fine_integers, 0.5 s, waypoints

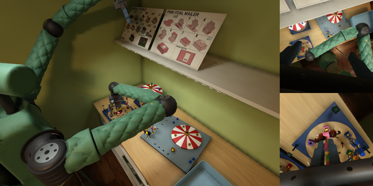R 647 93 163, 1 0 -100, -73 68 -1, 11. L 740 -28 833, 12 -33 -94, -71 -69 15, 110. Base. Camera 88 -685 968, 60 55 -58, 66 -75 -4
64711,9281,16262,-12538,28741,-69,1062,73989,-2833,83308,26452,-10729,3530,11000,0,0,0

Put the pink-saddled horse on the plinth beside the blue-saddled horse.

64705,9276,15157,-12536,28744,-74,0,73997,-2837,83305,26454,-10729,3520,11000,3,1,0
